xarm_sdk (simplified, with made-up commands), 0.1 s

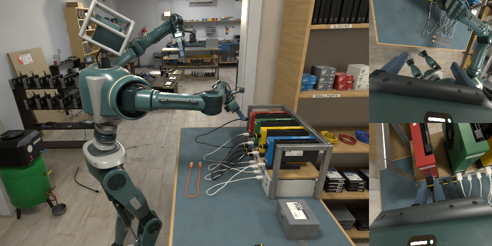R 622 -291 1034, 51 -36 -78, -58 -82 0, 17. L 453 10 1330, -9 -43 -90, -59 -71 40, 110. Base. Camera -287 -1109 1514, 51 77 -39, 83 -56 -3
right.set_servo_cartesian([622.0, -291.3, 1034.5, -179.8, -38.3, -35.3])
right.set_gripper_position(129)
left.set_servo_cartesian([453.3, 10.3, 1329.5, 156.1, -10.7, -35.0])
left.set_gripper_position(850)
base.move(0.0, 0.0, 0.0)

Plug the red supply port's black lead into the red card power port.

right.set_servo_cartesian([625.4, -294.9, 1034.5, -179.8, -38.3, -35.3])
right.set_gripper_position(0)
left.set_servo_cartesian([453.1, 10.2, 1329.6, 156.1, -10.7, -35.0])
